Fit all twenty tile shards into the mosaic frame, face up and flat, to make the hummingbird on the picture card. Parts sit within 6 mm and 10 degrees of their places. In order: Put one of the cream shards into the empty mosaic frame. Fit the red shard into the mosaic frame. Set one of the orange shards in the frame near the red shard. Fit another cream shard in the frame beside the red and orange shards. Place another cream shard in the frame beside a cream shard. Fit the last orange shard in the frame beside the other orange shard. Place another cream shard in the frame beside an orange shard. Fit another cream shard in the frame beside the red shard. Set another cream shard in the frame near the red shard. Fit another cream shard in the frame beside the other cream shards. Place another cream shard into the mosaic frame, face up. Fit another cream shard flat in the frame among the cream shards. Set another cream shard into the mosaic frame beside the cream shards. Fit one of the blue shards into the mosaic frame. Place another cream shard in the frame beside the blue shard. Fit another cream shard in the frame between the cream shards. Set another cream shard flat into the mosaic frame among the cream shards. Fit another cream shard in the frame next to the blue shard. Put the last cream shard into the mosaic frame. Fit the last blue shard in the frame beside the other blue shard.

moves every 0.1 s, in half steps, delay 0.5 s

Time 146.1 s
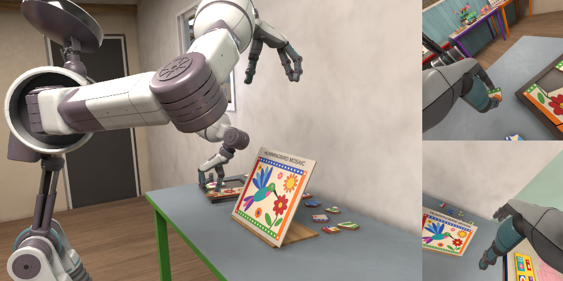C510 R544503511500600500597500524119t521486652i530630654m506630655e489507411 L493615616500599514600499503013t522464652i524419654m509444579e445524675

L503512593503478500500e468502518
L499522575503482500500e479508512
L502526550503488500500
L501528527
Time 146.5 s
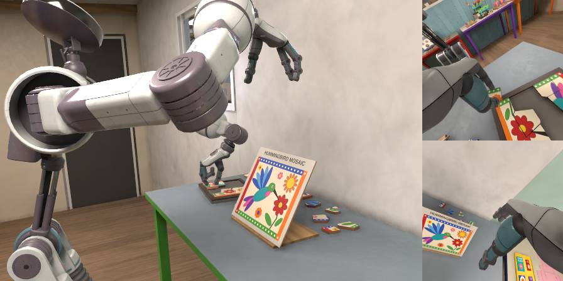C510 R543503512500600500597500524119t521486652i530630654m506630655e489507411 L493615644496599516597499525013t522464652i524419654m509444579e431522686

L500522510502498499500
L501514502
hold
L499502498
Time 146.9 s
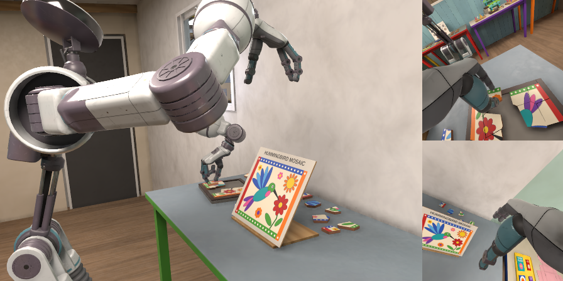C510 R543502512500600500597500524119t521486652i530630654m506630655e489507411 L493617661493598517592500539013t522464652i524419654m509444579e426523689

hold
hold
hold
L500504497
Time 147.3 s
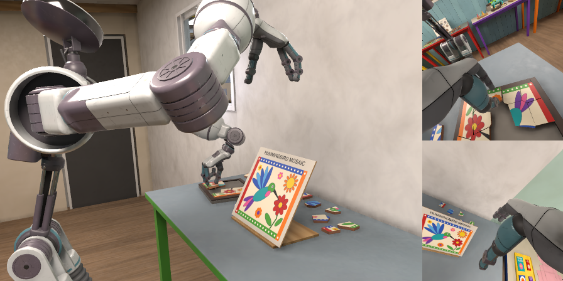C510 R544502511500600500597500524119t521486652i530630654m506630655e489507411 L493622665493598517591499542013t522464652i524419654m509444579e426526689

L500508497502500499500
L500512497
L500510500
L503508503
L503506503
